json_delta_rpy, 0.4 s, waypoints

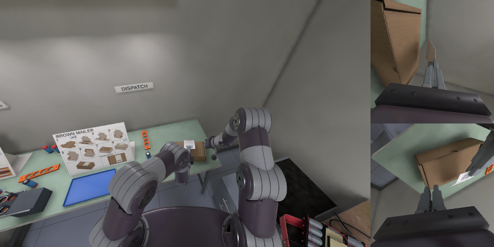R 525 -142 155, 43 28 -86, -5 96 29, 9. L 513 -22 146, 97 -19 -16, 17 -1 99, 0. Base. Camera 25 0 848, 72 0 -69, 1 -100 0

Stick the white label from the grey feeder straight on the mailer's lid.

{"right": {"position": {"x": 83.2, "y": 13.3, "z": -16.6}, "rotation": {"roll": 12.4, "pitch": 9.6, "yaw": 4.3}, "grip": 0.00}, "left": {"position": {"x": 14.9, "y": -26.5, "z": -12.5}, "rotation": {"roll": 0.1, "pitch": -1.1, "yaw": -0.1}}, "base": {"forward": 0.0, "left": -0.5, "turn_left": 0.0}}
